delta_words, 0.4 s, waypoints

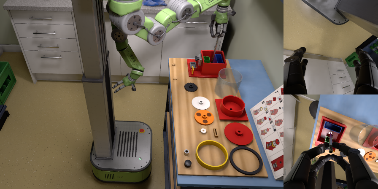R 437 819 1332, 0 100 -1, 31 -1 -95, 5, tips 18 -10 147, 18 11 147, -18 6 145, -18 -6 145. L -119 1349 1448, -43 87 26, -82 -25 -51, 126, tips 18 74 147, 18 -74 147, -18 -74 147, -18 74 147. Base. Camera 1939, 1 70 71, 100 -1 0

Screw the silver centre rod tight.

R right 4 near 7 ccw 27 open 6t500496500i500503500m500503500r500497500 L right 0 tipaway 0
